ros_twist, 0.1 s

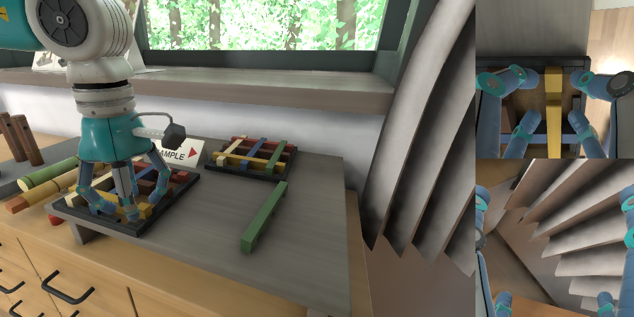R 456 -245 180, 78 18 -59, 20 -98 -4, 126, tips 0 -73 123, 72 0 123, 0 72 123, -72 0 123. L 375 243 123, 0 -1 -100, -77 -64 0, 41, tips 0 27 123, 27 0 123, 0 -27 123, -27 0 123. Base. Camera 167 26 316, 86 26 -44, 29 -96 0

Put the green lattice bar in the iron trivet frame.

right_twist: {linear: {x: 0.000, y: 0.000, z: 0.000}, angular: {x: 0.00, y: 0.00, z: 0.00}}
right_gripper: {position: 0.126}
right_thumb: {thumb_x: 0.000, thumb_y: 0.000, thumb_z: 0.000}
right_index: {index_x: 0.000, index_y: 0.000, index_z: 0.000}
right_middle: {middle_x: 0.000, middle_y: 0.000, middle_z: 0.000}
right_ring: {ring_x: 0.000, ring_y: 0.000, ring_z: 0.000}
left_twist: {linear: {x: 0.029, y: -0.063, z: 0.120}, angular: {x: 0.00, y: 0.00, z: 0.00}}
left_gripper: {position: 0.040}
left_thumb: {thumb_x: 0.000, thumb_y: 0.000, thumb_z: 0.000}
left_index: {index_x: 0.000, index_y: 0.000, index_z: 0.000}
left_middle: {middle_x: 0.000, middle_y: 0.000, middle_z: 0.000}
left_ring: {ring_x: 0.000, ring_y: 0.000, ring_z: 0.000}
cmd_vel: {linear: {x: 0.000, y: 0.000}, angular: {z: 0.00}}
